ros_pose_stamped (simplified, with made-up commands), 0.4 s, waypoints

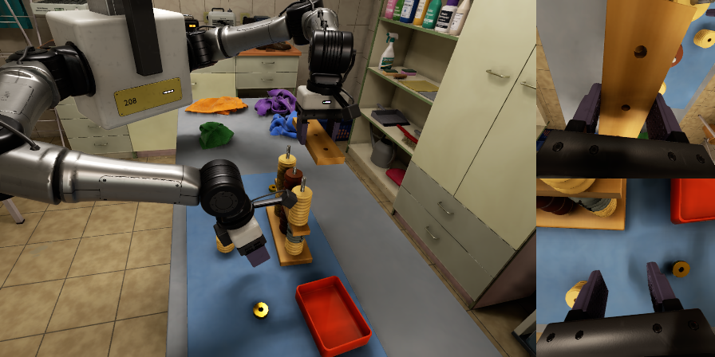R 615 -124 94, 18 29 -94, 89 -46 3, 52. L 598 91 264, 0 0 -100, -63 -78 0, 56. Camera 878 -426 553, -50 64 -58, 76 64 5
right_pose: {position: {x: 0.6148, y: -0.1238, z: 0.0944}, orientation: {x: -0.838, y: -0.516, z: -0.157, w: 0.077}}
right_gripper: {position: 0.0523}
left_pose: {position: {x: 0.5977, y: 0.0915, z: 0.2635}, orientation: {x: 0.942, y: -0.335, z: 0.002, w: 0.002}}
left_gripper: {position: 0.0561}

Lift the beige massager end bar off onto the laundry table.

right_pose: {position: {x: 0.5341, y: -0.0430, z: 0.1400}, orientation: {x: -0.820, y: -0.424, z: -0.344, w: 0.173}}
left_pose: {position: {x: 0.5956, y: 0.1816, z: 0.1576}, orientation: {x: 0.945, y: -0.326, z: 0.002, w: 0.002}}
left_gripper: {position: 0.0464}
